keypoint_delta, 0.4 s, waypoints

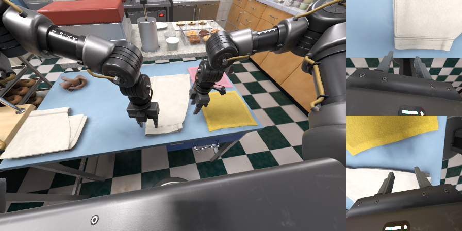R 108 452 376, -12 99 3, 10 4 -99, 54. L -109 443 268, 3 100 -7, 100 -3 -5, 57. Base. Head -9 54. Camera 1376, 0 81 58, 100 0 0

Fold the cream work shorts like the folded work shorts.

R484508464480497497482499506 L492506490474505486510499553 B500500500 E501500
